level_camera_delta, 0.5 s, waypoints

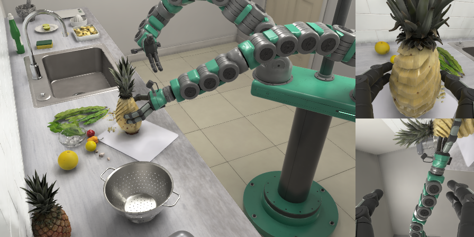R -98 600 1289, 24 -16 -96, 17 98 -12, 118, tips 0 -68 146, 12 67 147, -12 67 147. L -188 725 1067, -93 34 -16, -16 0 99, 85, tips 0 54 146, 12 -48 147, -12 -51 147. Camera 1645, 0 58 81, 100 1 0

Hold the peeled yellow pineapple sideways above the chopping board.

R500500500500500500499t500500500i500500500m500500500 L500499501500500500442t500466496i500529496m500527497
